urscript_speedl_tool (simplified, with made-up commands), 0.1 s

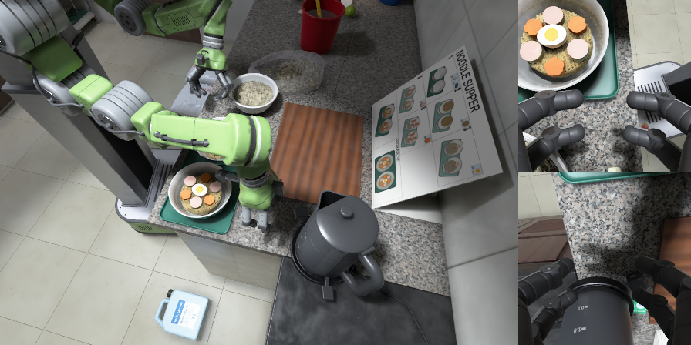R 22 573 241, 16 99 -5, 30 0 95, 59, tips 18 -38 147, 18 37 147, -18 37 147, -18 -37 147. L -153 592 630, -16 86 -49, -95 0 31, 37, tips 18 26 131, 18 -26 131, -18 -26 130, -18 26 131. Base. Camera 1488, 1 86 52, 100 -1 0

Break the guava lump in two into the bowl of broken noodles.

right: speedl(in_tool([0.000, 0.000, 0.000, 0.00, 0.00, 0.00]), a=5)
right: rq_move(134)
right: set_thumb([0.000, 0.000, 0.000])
right: set_index([0.000, 0.000, 0.000])
right: set_middle([0.000, 0.000, 0.000])
right: set_ring([0.000, 0.000, 0.000])
left: speedl(in_tool([0.000, 0.000, 0.000, 0.00, 0.00, 0.00]), a=5)
left: rq_move(181)
left: set_thumb([0.000, 0.000, 0.000])
left: set_index([0.000, 0.000, 0.000])
left: set_middle([0.000, 0.000, 0.000])
left: set_ring([0.000, 0.000, 0.000])
set_base([-0.020, 0.001, 0.22])
